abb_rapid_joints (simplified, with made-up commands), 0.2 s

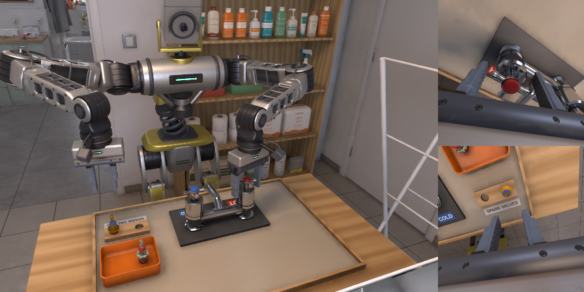R joints 122 59 -124 105 -76 81 -135, 429 -301 995, 0 0 -100, -10 -100 0, 36. L joints 98 19 -103 82 -81 81 -100, 492 63 952, 0 0 -100, 34 -94 0, 74. Torso joints 414. Base. Camera 1138 -274 1437, -84 33 -44, 35 94 2
T_ROB_R: MoveAbsJ [121.8,58.8,-124.0,104.6,-76.0,80.6,-134.7], v10, fine, tool0;
T_ROB_R: g_MoveTo 35.9;
T_ROB_L: MoveAbsJ [97.7,19.4,-102.6,81.6,-81.3,81.2,-99.6], v10, fine, tool0;
T_ROB_L: g_MoveTo 74.1;
Set_torso [413.9];
Set_base [0.0,0.0,0.0];

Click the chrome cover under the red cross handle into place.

T_ROB_L: MoveAbsJ [96.7,19.1,-103.7,81.5,-81.9,79.6,-81.7], v80, fine, tool0;
Set_base [-0.2,0.0,0.0];
